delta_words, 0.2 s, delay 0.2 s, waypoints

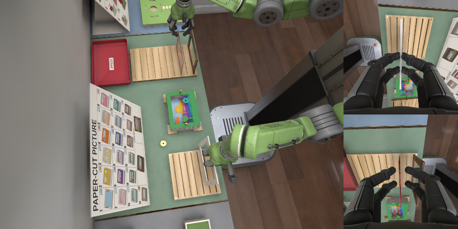R 74 777 683, 0 100 0, 99 0 14, 19, tips 19 -18 146, 18 17 147, -18 17 146, -18 -17 147. L 182 771 119, -10 99 -2, -99 -10 -14, 0, tips 18 6 146, 18 -7 146, -18 -6 146, -18 7 146. Base. Camera 941, 4 94 34, 100 -5 0

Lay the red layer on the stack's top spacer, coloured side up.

R right 0 tipaway 0 open 1t500499500i500501500m500501500r500500500 L left 68 up 14 away 63 tipnear 2 tipleft 14t500470480i500541468m500542467r500460469 B500500500
